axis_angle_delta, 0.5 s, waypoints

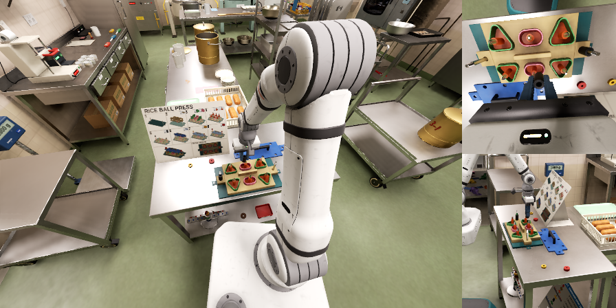R 461 112 130, 0 1 -100, -25 97 1, 19. Camera -1 154 735, 62 3 -78, 5 -100 0

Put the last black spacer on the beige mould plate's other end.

position: 0.3 -15.7 0.9; rotation: -0.99 0.15 -0.04 0.4; gripper: 1.6
